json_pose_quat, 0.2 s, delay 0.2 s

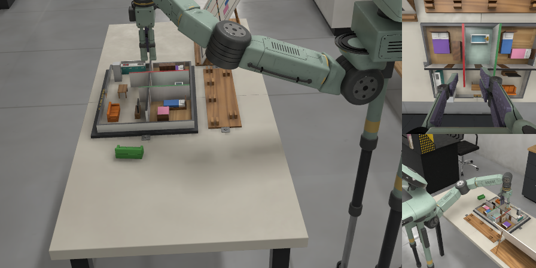R 784 -244 148, 1 0 -100, 0 100 0, 46. Camera 661 1231 838, -1 -83 -56, -100 4 -3
{"arm": {"position": [0.784, -0.244, 0.148], "rotation": [0.004, 0.001, 1.000, -0.002], "gripper": 0.046}}

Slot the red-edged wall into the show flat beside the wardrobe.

{"arm": {"position": [0.710, -0.212, 0.164], "rotation": [0.001, 0.000, 1.000, -0.001], "gripper": 0.060}}
